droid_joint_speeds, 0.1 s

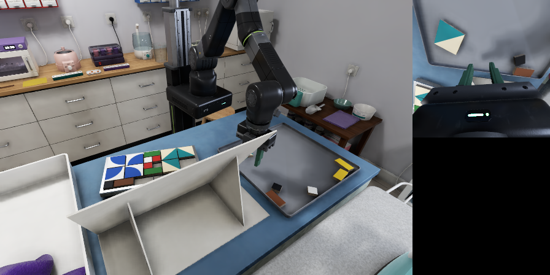R joints 17 54 67 0 60 67, 617 -244 59, -1 0 -100, 99 11 -1, 37. Torso joints 495. Base. Camera 944 -711 541, -62 52 -58, 64 77 1

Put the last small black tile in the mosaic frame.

[-0.16, 0.48, -0.95, -0.04, 0.55, -0.35, 0.67, 0.000, 0.000, 0.000, 0.00]
